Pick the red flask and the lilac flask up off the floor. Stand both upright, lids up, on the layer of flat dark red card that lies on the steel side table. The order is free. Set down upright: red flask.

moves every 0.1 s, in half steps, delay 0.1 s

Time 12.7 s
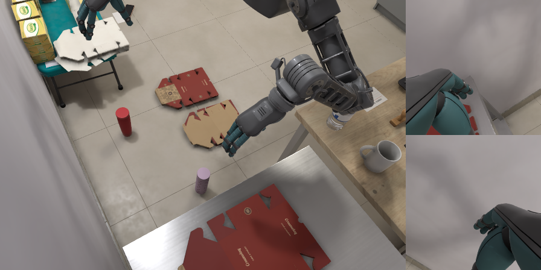C558 R447644421500600500414500449096t515488623i521606624m504606625r487607622e456608524 L540672357500600500586499551096t515512623i521394624m504394625r487393622e626676399

hold
B505500500
B518500500
B534500500
B544500500
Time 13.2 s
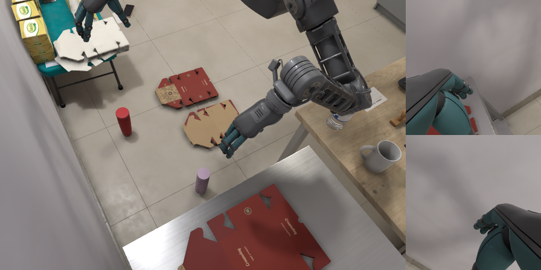C558 R442644418500600500414500449096t515488623i521606624m504606625r487607622e449608520 L534672354501600501586499551096t515512623i521394624m504394625r487393622e619676395

B543500500
B533500500
B516500500
hold
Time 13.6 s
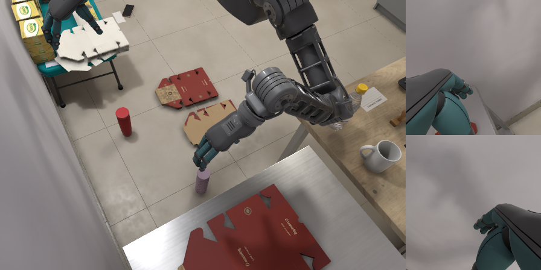C558 R428643409500600500414500449096t515488623i521606624m504606625r487607622e437608513 L520671345500600500586500551096t515512623i521394624m504394625r487393622e607676388

hold
hold
hold
hold
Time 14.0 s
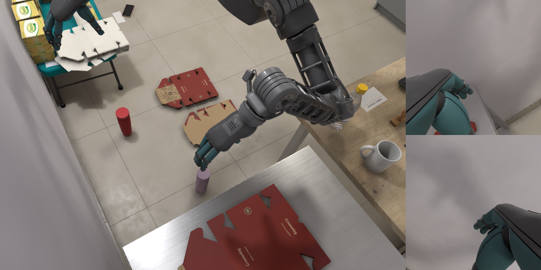C558 R429644410500600500414500449096t515488623i521606624m504606625r487607622e437608513 L521672346500600500586499551096t515512623i521394624m504394625r487393622e607676388

hold
R503514513500504500500 L494512507
R505532528500510500500 L484526512499498502500
R508552546500514500500 L476542520499496502500
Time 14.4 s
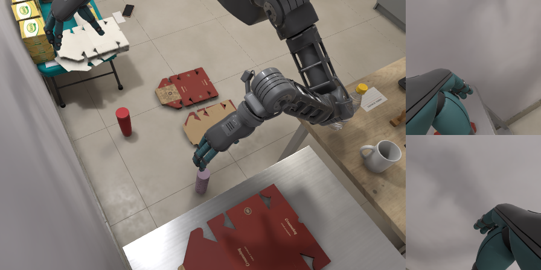C558 R430647413500600500412500452096t515488623i521606624m504606625r487607622e436609516 L520674347500600500586500551096t515512623i521394624m504394625r487393622e607677389

R511566559500518500500 L470554525500494500500
R512576568500522500500 L467564530500494500500
R513580572501524498500 L466566532500494500500
R515582575502524499500 L468566535500494500500
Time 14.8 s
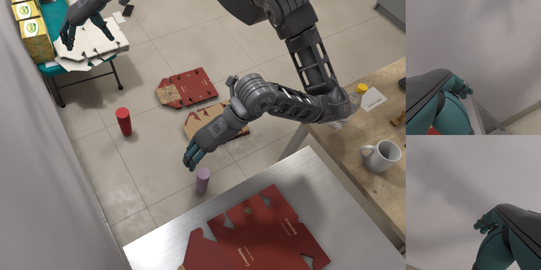C558 R432663427500600499406500466096t515488623i521606624m504606625r487607622e430614525 L513687353500600500583500555096t515512623i521394624m504394625r487393622e608681393

R515582575502524501500 L469568535500494500500
R515582573500524500500 L472566534500494500500
R517580573500524500500 L474566534500494500500
R516580575502524499500 L476566535500496500500
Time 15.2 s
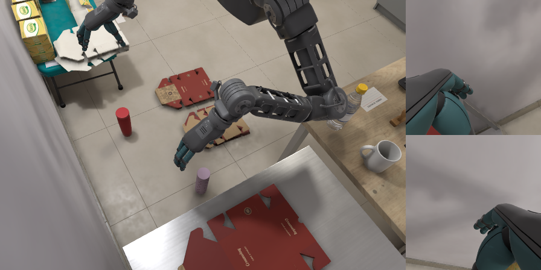C558 R436681444500600499401500484096t515488623i521606624m504606625r487607622e427621532 L506702361500600500581500559096t515512623i521394624m504394625r487393622e608685397

R516580575502524499500 L478566535500496500500
R516580575500524500500 L480566536500496500500
R516578575500524500500 L481566538500496500500
R518578576500524500500 L485566539500494500500
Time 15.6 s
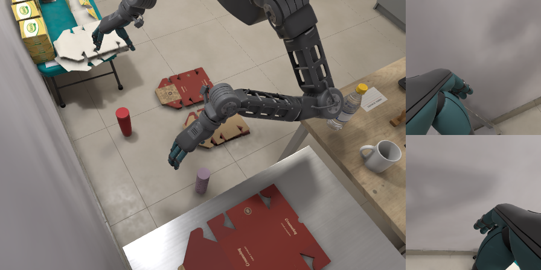C558 R439698460500600499400500503096t515488623i521606624m504606625r487607622e424629539 L502716369501600500579500561096t515512623i521394624m504394625r487393622e607690402

R518578576502524501500 L485566537
R518578576502524501500 L487566538500496500500
R518578576500524500500 L491566539500496500500
R520578576501524498500 L493566540501496502500
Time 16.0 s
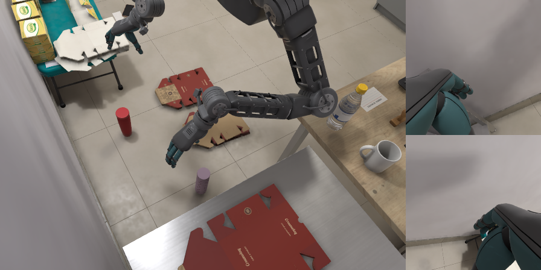C558 R443715477500600499402500521096t515488623i521606624m504606625r487607622e424639545 L499730378500600500577500564096t515512623i521394624m504394625r487393622e607695410

R522578577501524498500 L495566540502496501500
R522576577500524500500 L497564541500496500500
R520576576502524501500 L497564541498496499500e501514535
R522576579502524501500 L500566544500496500500
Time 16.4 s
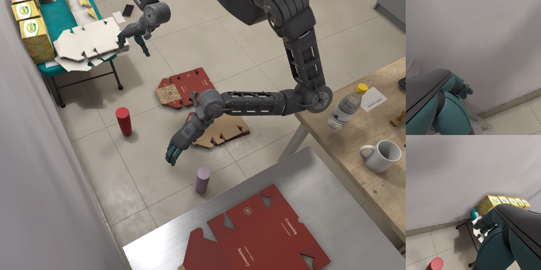C558 R448732494500600500408500539096t515488623i521606624m504606625r487607622e425649552 L498745387500600500575500566096t515512623i521394624m504394625r487393622e607699418

R522574579500524500500 L502564544
R524574579500524500500 L505564543500498500500
R524574579500524500500 L507564543500496500500
R524574577500524500500 L509564544
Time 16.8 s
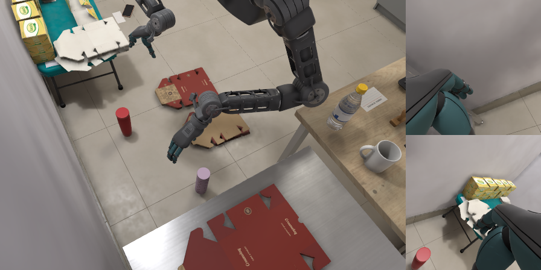C558 R453749511500600500416500555096t515488623i521606624m504606625r487607622e428659561 L498759396500600500573500568096t515512623i521394624m504394625r487393622e607702428

R524574579500524500500 L510564546500498500500
R524574579500522500500 L514564547500498500500
R524572579500522500500 L516562548500498500500e504504538
R526572580500524500500 L518562549500498500500e504502537
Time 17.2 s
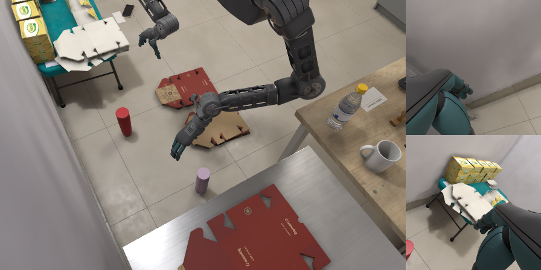C558 R459765528500600500427500569096t515488623i521606624m504606625r487607622e433667569 L501772407500600500572500569096t515512623i521394624m504394625r487393622e608703437

R528572578500524500500 L518562547500498500500
R527570580500524500500 L521562550
R526570580500524500500 L523562550500498500500
R527570580500524500500 L526562549
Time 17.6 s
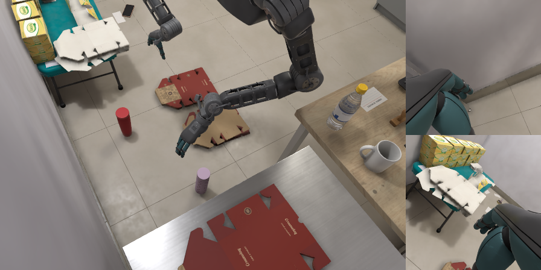C558 R465781546500600500441500581096t515488623i521606624m504606625r487607622e439674576 L505786418500600500571500570096t515512623i521394624m504394625r487393622e608703447

R527570580500522500500 L528564549e501498525
R529568581500522500500 L532562550e501498511
R530568579501524498500 L534562551500498500500e500500506
R529568581501524498500 L535562553e499500504
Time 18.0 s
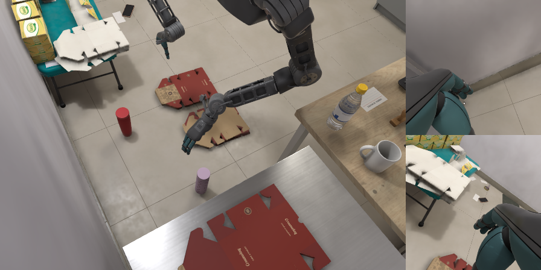C558 R471797563500600500457500590096t515488623i521606624m504606625r487607622e445680580 L512800429500600500571500571096t515512623i521394624m504394625r487393622e608703451

R529566583500524500500 L536560551e497502497
R530564577500522500500 L538558550502500499500e495504496
R527558568500520500500 L537554546e493506494
R520544553500516500500 L528540535e492504498
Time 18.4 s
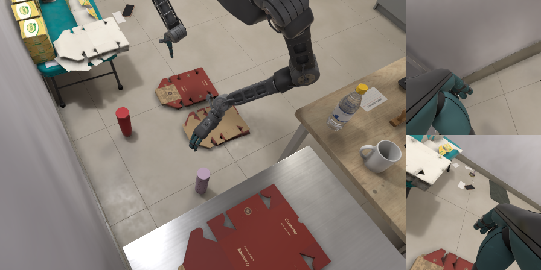C558 R478811580500600500472500596096t515488623i521606624m504606625r487607622e452686583 L520813440500600500571500571096t515512623i521394624m504394625r487393622e607704451

R514530539500510500500 L518528524e492502506
R507516519 L509514513e496502507
R501504504500502500500 L503504503e499500502
hold
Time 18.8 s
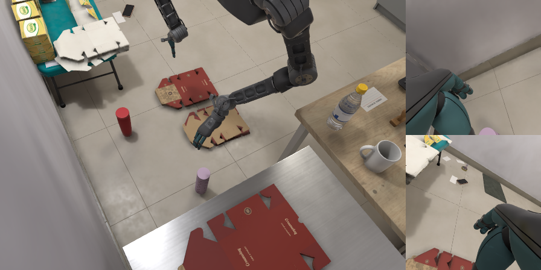C558 R480815585500600499477501597096t515488623i521606624m504606625r487607622e455688584 L522816443500600500571500571096t515512623i521394624m504394625r487393622e606704452

L501500498
R500500500
B502500507
B507500519
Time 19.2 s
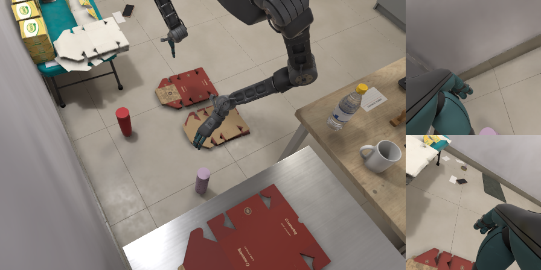C558 R479815585500600500477500597096t515488623i521606624m504606625r487607622e454688583 L522816443500600500570500571096t515512623i521394624m504394625r487393622e606704452

B512500532
B517500544
B522499554
B525497563
